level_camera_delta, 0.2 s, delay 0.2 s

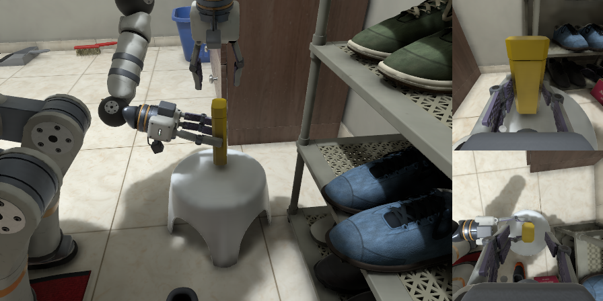R -21 237 609, 0 97 26, 100 1 -2, 66. L -31 376 611, 97 26 -2, -2 0 -100, 50. Camera 636, -1 57 82, 100 1 0

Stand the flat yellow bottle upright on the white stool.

R500500500500500500500 L499517500500500500491
